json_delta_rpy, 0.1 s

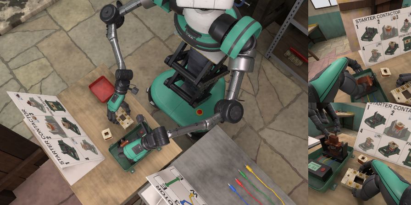R 574 -23 832, 6 42 -91, 99 -12 1, 50, tips 15 15 124, 21 80 126, 4 80 125, -12 80 122, -28 85 110. L 674 118 934, -7 -45 -89, -99 13 1, 36, tips 15 -22 124, 24 -72 125, 7 -72 125, -10 -40 66, -22 -39 60. Base. Camera 851 459 2217, -29 -28 -92, -68 74 -1

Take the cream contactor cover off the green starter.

{"right": {"position": {"x": 0.1, "y": 0.3, "z": -2.2}, "rotation": {"roll": -0.1, "pitch": -0.2, "yaw": 0.1}, "grip": 0.37, "thumb": {"thumb_x": -0.5, "thumb_y": -9.5, "thumb_z": 2.9}, "index": {"index_x": 0.1, "index_y": 5.0, "index_z": 1.0}, "middle": {"middle_x": -0.1, "middle_y": 3.0, "middle_z": 0.9}, "ring": {"ring_x": 0.4, "ring_y": 2.0, "ring_z": 1.0}}, "left": {"position": {"x": 0.1, "y": -0.2, "z": -6.4}}}
